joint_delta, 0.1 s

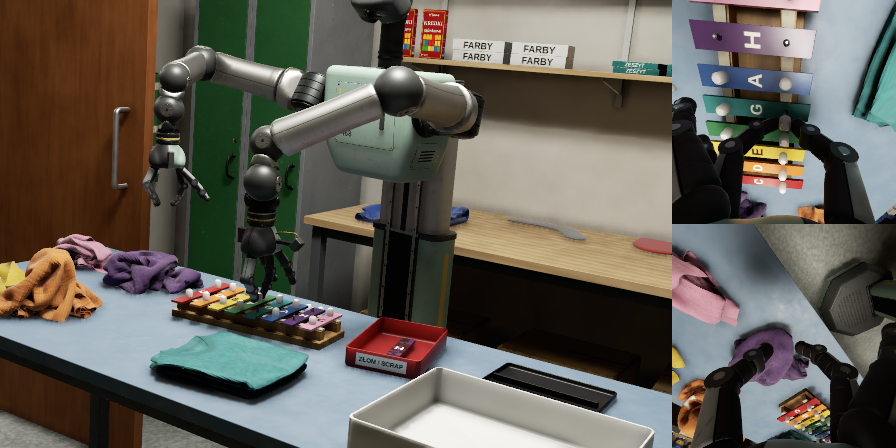R joints 119 68 -121 116 -81 8 -19, 448 -383 985, 0 0 -100, -90 43 0, 24, tips 0 -22 145, 23 102 129, 0 20 147, -23 102 129. L joints 102 18 -125 81 -61 18 -12, 585 135 888, -5 -1 -100, 97 25 -5, 11, tips 0 16 145, 23 -96 134, 0 -13 147, -23 -94 136. Torso joints 756. Base. Camera 1764 1395 1380, -73 -66 -19, -68 73 8

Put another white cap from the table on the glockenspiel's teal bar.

R500500500500500500500501t500499500i500500500m500501501r500500500 L489494499492506494500489t500497499i500500500m500505498r500495495 B500500500
